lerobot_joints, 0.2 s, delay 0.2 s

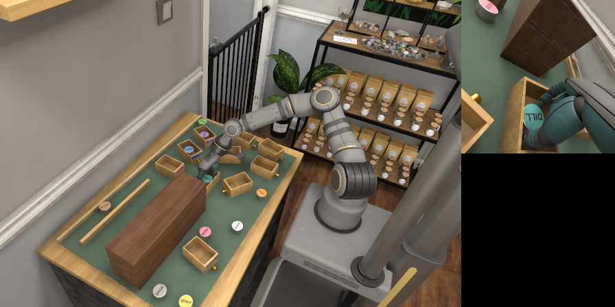R joints 58 66 64 99 -36 34 -50, 519 21 37, 0 0 -100, 52 85 -1, 27, tips 13 12 105, 13 66 106, 5 37 53. Torso joints 481. Base. Camera 119 760 939, 29 -68 -68, -89 -45 7
{"j1.pos": 57.8, "j2.pos": 66.0, "j3.pos": 64.2, "j4.pos": 99.1, "j5.pos": -36.5, "j6.pos": 33.6, "j7.pos": -50.2, "grip.pos": 33, "thumb_x.pos": 12.5, "thumb_y.pos": 12.1, "thumb_z.pos": 104.6, "index_x.pos": 12.9, "index_y.pos": 65.8, "index_z.pos": 105.5, "middle_x.pos": 5.2, "middle_y.pos": 36.9, "middle_z.pos": 53.2, "t1.pos": 481.3, "forward.pos": 0.0, "left.pos": 0.0, "turn_left.pos": 0.0}

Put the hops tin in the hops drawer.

{"j1.pos": 58.1, "j2.pos": 65.4, "j3.pos": 64.8, "j4.pos": 99.3, "j5.pos": -36.2, "j6.pos": 34.0, "j7.pos": -50.0, "grip.pos": 35, "thumb_x.pos": 12.6, "thumb_y.pos": 11.5, "thumb_z.pos": 104.6, "index_x.pos": 12.9, "index_y.pos": 66.4, "index_z.pos": 105.5, "middle_x.pos": 5.1, "middle_y.pos": 36.6, "middle_z.pos": 61.0, "t1.pos": 481.4, "forward.pos": 0.1, "left.pos": 0.1, "turn_left.pos": 0.0}
